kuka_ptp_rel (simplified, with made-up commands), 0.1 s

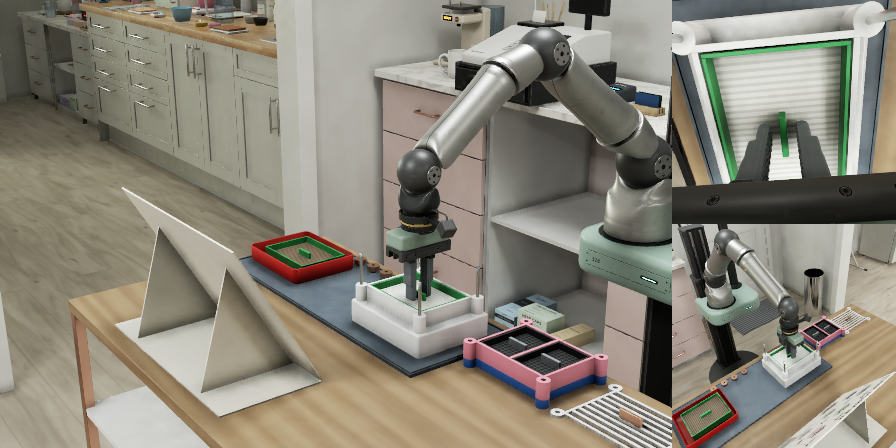R joints 6 43 11 80 -9 57 -83, 650 12 83, 0 0 -100, 100 0 0, 22. Torso joints 467. Base. Camera 1654 1273 771, -52 -79 -33, -83 56 -2

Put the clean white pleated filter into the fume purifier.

GRIP(26.0)
